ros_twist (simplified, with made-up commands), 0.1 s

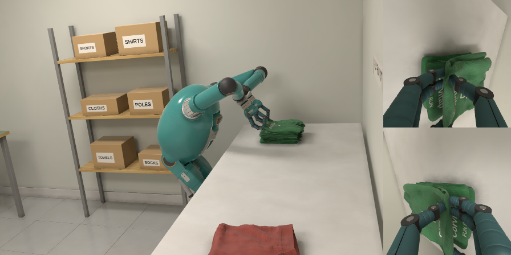R 463 -95 105, 58 0 -82, -82 0 -58, 3, tips 0 -10 143, 12 10 144, -12 11 145. L 461 47 104, 57 0 -82, 82 -1 57, 2, tips 0 10 143, 12 -9 145, -12 -9 145. Base. Camera 918 -2433 809, -35 90 -27, 94 33 -11

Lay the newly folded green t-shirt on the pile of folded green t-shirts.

right_twist: {linear: {x: -0.019, y: -0.002, z: -0.055}, angular: {x: 0.00, y: 0.00, z: 0.00}}
right_gripper: {position: 0.000}
right_thumb: {thumb_x: 0.000, thumb_y: 0.000, thumb_z: 0.000}
right_index: {index_x: 0.000, index_y: 0.000, index_z: 0.000}
right_middle: {middle_x: 0.000, middle_y: 0.000, middle_z: 0.000}
left_twist: {linear: {x: -0.022, y: 0.009, z: -0.042}, angular: {x: 0.00, y: 0.00, z: 0.00}}
left_gripper: {position: 0.000}
left_thumb: {thumb_x: 0.000, thumb_y: 0.000, thumb_z: 0.000}
left_index: {index_x: 0.000, index_y: 0.000, index_z: 0.000}
left_middle: {middle_x: 0.000, middle_y: 0.000, middle_z: 0.000}
cmd_vel: {linear: {x: 0.000, y: 0.000}, angular: {z: 0.00}}
